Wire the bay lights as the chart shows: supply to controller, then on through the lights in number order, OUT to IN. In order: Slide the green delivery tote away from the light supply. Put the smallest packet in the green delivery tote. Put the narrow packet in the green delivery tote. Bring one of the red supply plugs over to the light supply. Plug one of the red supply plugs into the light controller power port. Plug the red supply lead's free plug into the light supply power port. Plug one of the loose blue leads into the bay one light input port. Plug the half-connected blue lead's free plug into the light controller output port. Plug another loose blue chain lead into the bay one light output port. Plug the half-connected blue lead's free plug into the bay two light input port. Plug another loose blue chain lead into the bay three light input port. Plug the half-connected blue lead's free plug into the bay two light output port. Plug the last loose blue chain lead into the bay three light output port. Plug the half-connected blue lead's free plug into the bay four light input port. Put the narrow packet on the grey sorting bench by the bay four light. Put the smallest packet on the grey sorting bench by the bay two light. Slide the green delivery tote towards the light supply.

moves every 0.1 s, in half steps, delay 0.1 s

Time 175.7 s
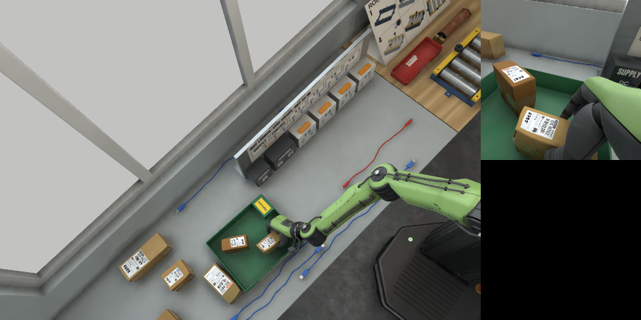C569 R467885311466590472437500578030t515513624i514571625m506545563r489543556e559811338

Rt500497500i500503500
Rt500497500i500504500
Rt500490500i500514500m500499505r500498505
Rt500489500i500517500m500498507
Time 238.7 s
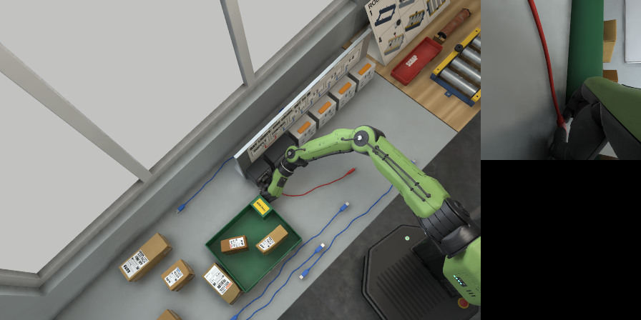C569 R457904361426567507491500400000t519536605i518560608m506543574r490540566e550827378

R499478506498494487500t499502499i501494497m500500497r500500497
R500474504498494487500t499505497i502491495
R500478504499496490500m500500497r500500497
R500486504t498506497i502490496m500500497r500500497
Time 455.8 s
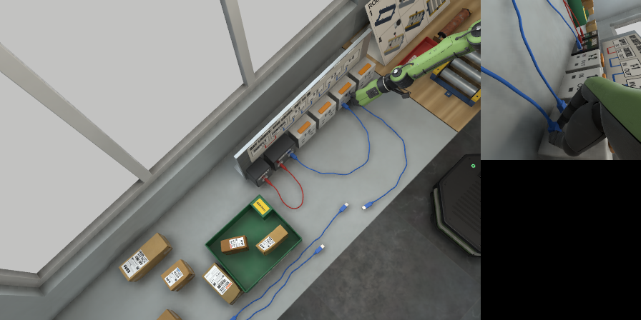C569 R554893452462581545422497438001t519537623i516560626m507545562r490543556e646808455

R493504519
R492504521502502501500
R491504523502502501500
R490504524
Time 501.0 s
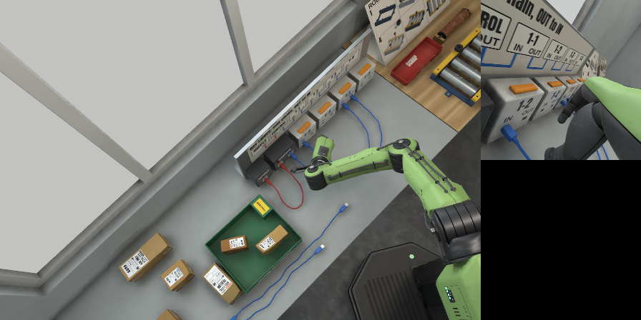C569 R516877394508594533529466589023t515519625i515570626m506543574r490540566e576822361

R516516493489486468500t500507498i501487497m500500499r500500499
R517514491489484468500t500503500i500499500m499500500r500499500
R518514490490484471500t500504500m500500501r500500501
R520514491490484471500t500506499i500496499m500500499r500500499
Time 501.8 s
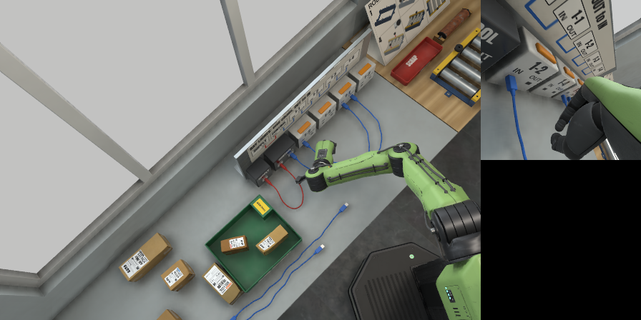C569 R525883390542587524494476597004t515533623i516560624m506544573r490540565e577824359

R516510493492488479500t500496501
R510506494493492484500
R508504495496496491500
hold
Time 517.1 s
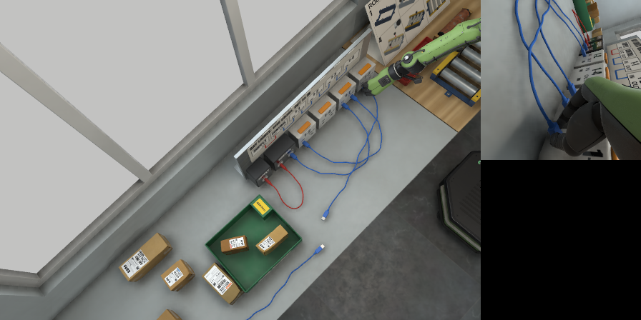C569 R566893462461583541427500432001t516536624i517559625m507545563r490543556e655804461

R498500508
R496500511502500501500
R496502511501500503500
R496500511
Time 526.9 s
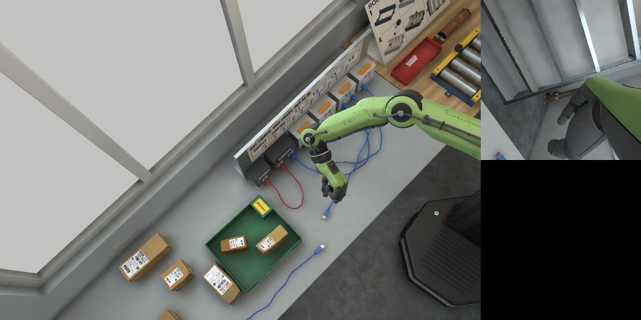C569 R519842337479580444575476438014t515527625i515568626m506543574r490540566e568770378

hold
hold
hold
R502506501e500508500
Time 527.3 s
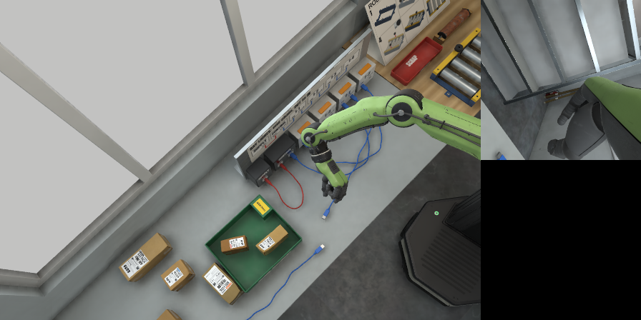C569 R519842337479580444575476438014t515527625i515568626m506543574r490540566e568770378

R502518501e500518500
R500530500e500532500
R498540499e500540500
R498550499e500546500
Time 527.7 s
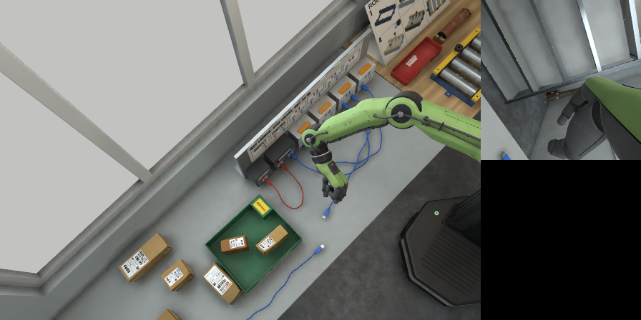C569 R519848337479580444575477438014t515527625i515568626m506543574r490540566e568775379

R500558500e502550501
R500556500e502548501
R498548499e500546500
R498548499e500546500
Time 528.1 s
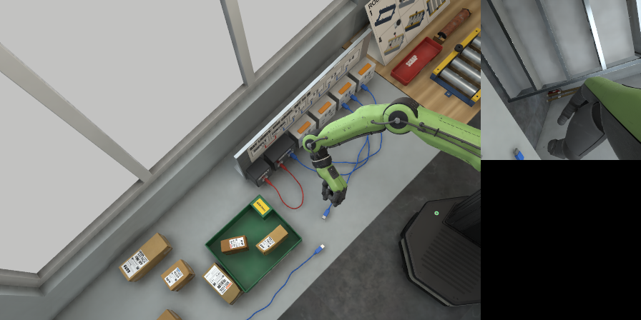C569 R519859337478580445575477438014t515527625i515568626m506543574r490540566e568786379

R498548499e500546500
R498548499e500546500
R498550499e500546500
R498548499e500546500
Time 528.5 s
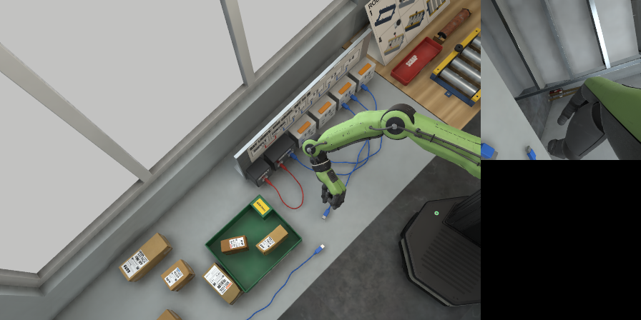C569 R519869337478580445575477438014t515527625i515568626m506543574r490540566e568796379

R499550502e500548500
R499548502e500546500
R497546501e500546500
R498546499e500546500
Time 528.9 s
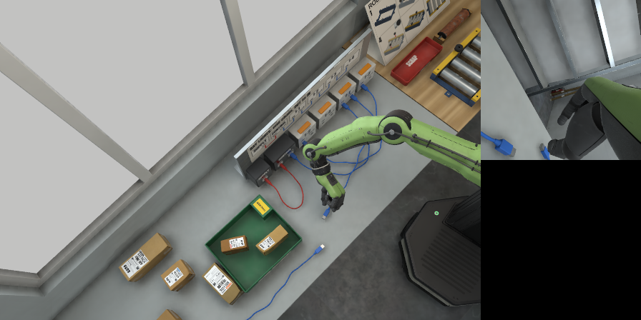C569 R519879337478580445575477438014t515527625i515568626m506543574r490540566e568806379

R498550499e500546500
R500550500e500548500
R500544500e500546500
R498534499e499542497
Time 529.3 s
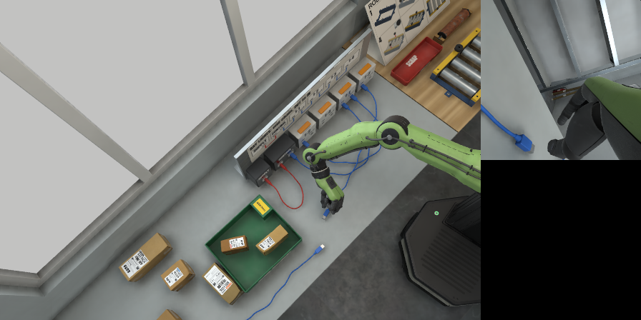C569 R519889337479580444575477438014t515527625i515568626m506543574r490540566e568816379

R498522499e498528499
Re500512500
hold
R503500499
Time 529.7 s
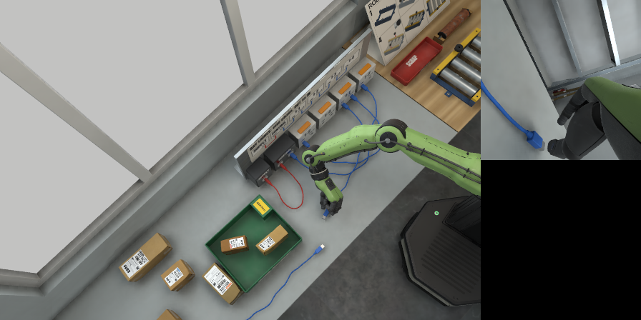C569 R519891337479580444575477438014t515527625i515568626m506543574r490540566e568819378

hold
hold
R500508500500496507500
R500518500503490514500
R500526500506484522500
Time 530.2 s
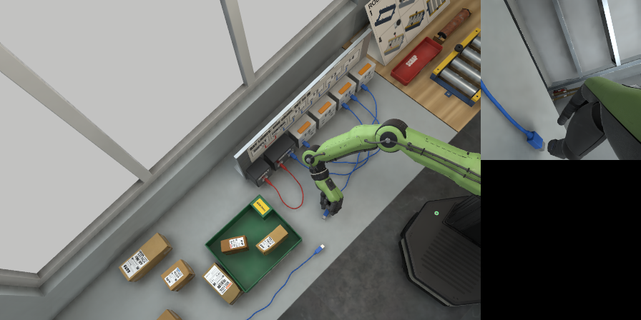C569 R519892337477580444577479439014t515527625i515568626m506543574r490540566e568819378

R500530500506482525500
R500528500506484522500
R500526500504488516500
R498524499504496512500
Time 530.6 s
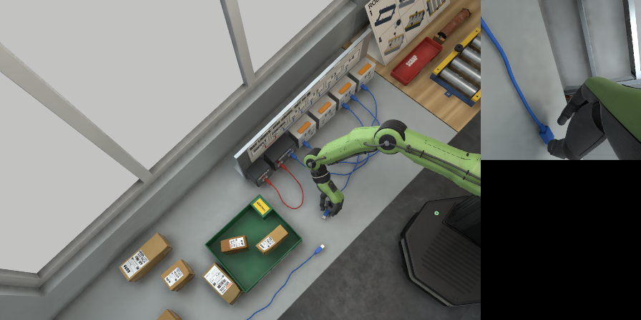C569 R519898337471578444585494448014t515527625i515568626m506543574r490540566e567818377

R498520499505502508500
R501512498
Rt501499500
hold
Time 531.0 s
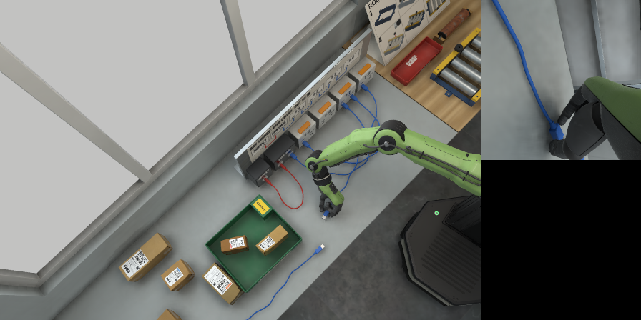C569 R519901337468578446585500448014t514526625i515567625m506543574r490540566e567818377

Rt502500500
Rt502505500i501496500
Rt502506500i501495500
hold
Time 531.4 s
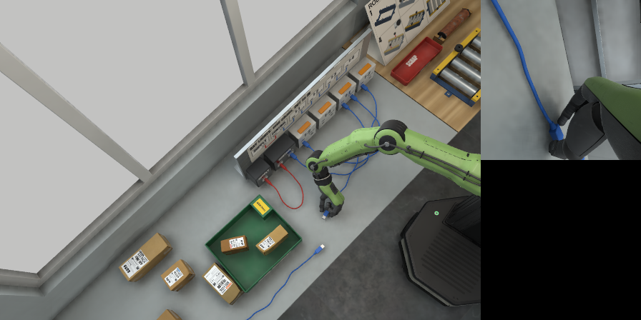C569 R519901337468578446586499448011t514529625i515566626m506543574r490540566e567818377

R499506502t501506500i501494500
R499504502t501506500i501493500
R497492501499498497500t501506500i501492500
R495478504497498493500t501506500i502490499
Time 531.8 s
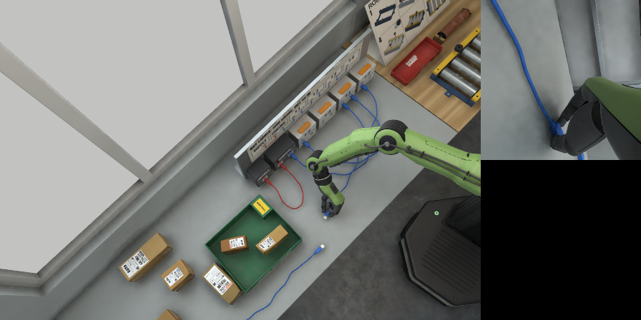C569 R519900337469578446586499449003t515535625i515562627m506543574r490540566e567818376

R488460512497500489500t501504498i501494498
R482448522498508485500t501511496i501489496m500500498r500500498
R473436537500518481500t502518493i502483493m500500497r500500497
R465430554503524479500t502520493i503482493m500500497r500500497
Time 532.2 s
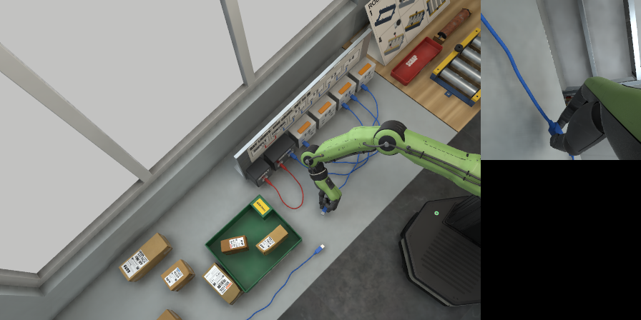C569 R515891342473580446582489444002t515535624i515560626m506543572r490540564e567817376

R467434564505528480500t502519493m500500497r500500497
R473444565505530480500m500500497r500500497
R485466561506530482500t502518494m500500497r500500497
R493486554505526484500
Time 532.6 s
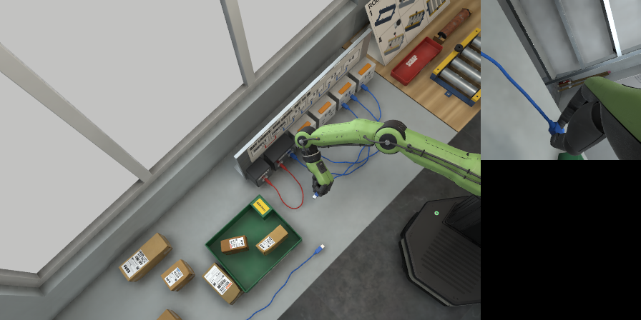C569 R510879355475585454567481428001t515535624i516560626m506544569r490540560e567817377

R500502539503520490500m500500497r500501497
R501506526501512494500
R500504512502506497500m500500497r500501498
hold
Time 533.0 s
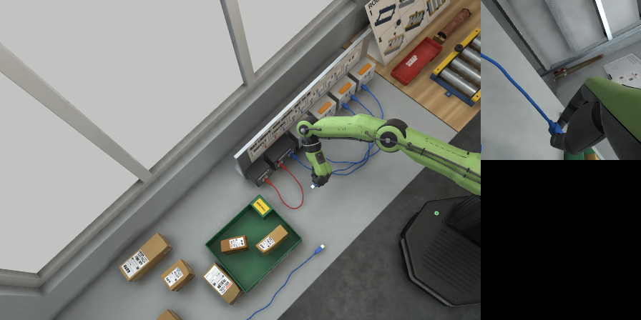C569 R510880361475587458558479421001t515535624i516559626m506544566r490541557e568819379

R500500500m500501497r500501499
hold
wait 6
R500492500e500492500
R500480500e500480500
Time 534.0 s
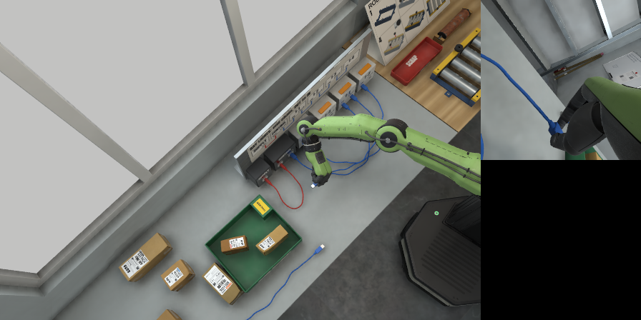C569 R510880361475588459558479421002t515535624i516559626m506545563r490542556e568819379

R498466499e500466500
R501456498e500460500
R501448498e498454499
R501446498e498452499
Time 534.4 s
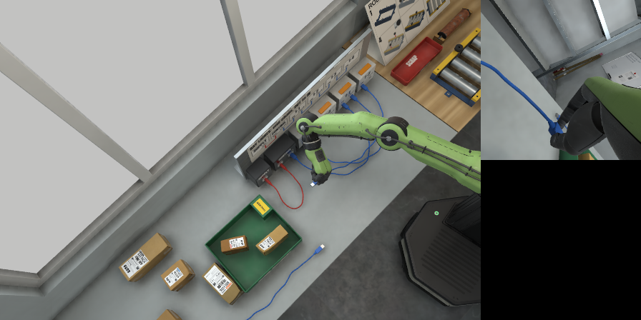C569 R510872361475588459558479421002t515535624i516559626m506545563r490542556e568811378

R500448500e500452500
R502450501e500454500
R503454499e500454500
R503452499e500454500
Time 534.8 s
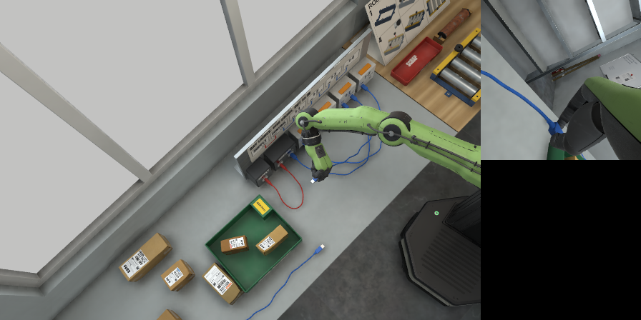C569 R510862362475588458558479421002t515535624i516559626m506545563r490542556e568801378

R501452498e500454500
R500450500e500454500
R501452498e500454500
R503454499e500454500
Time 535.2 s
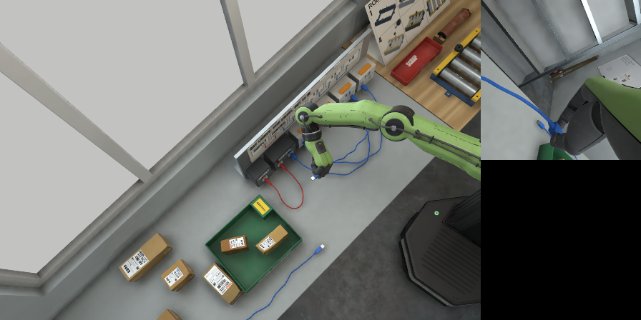C569 R510852362475588458558479421002t515535624i516559626m506545563r490542556e568791378

R503452499e500454500
R502450501e500454500
R500450500e500452500
R501452498e500454500
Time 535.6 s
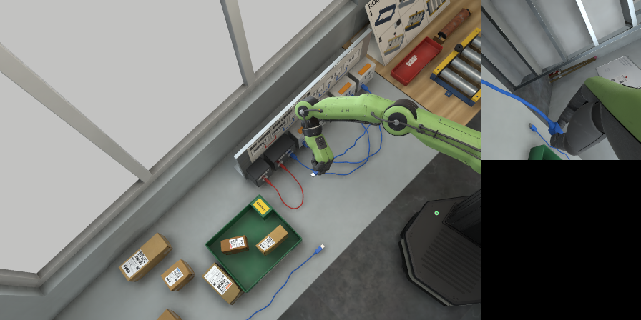C569 R510842362475588458558479421002t515535624i516559626m506545563r490542556e568781378

R501452498e500454500
R501452498e500454500
R501456498e500454500
R501464498e501458503
